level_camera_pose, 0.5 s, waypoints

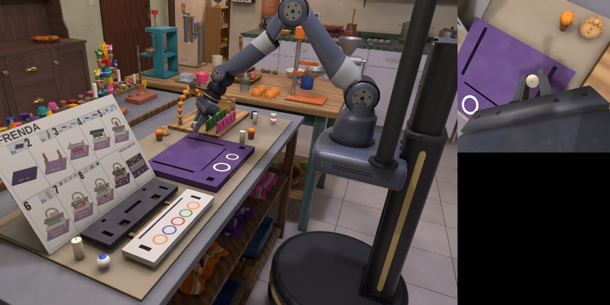R -112 499 1239, -46 87 -19, -36 1 93, 21. Base. Camera 595, 2 44 90, 100 -4 0
R472625560454587481464501593021 B500500500

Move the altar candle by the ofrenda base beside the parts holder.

R502627582458587473448501585015
